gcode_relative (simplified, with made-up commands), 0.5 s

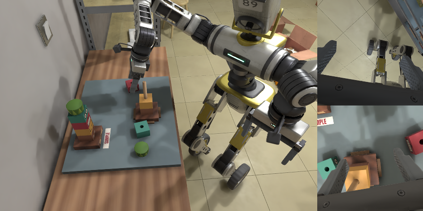R 452 -240 165, 27 -18 -95, -55 -84 0, 78. L 385 285 231, 0 0 -100, 0 -100 0, 110. Camera 812 348 742, -44 -53 -73, -75 66 -2

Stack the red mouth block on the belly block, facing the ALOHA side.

T1 G91 G1 X-46.7 Y-79.5 Z-47.6 A-0.4 B-0.6 C8.8 S78.0
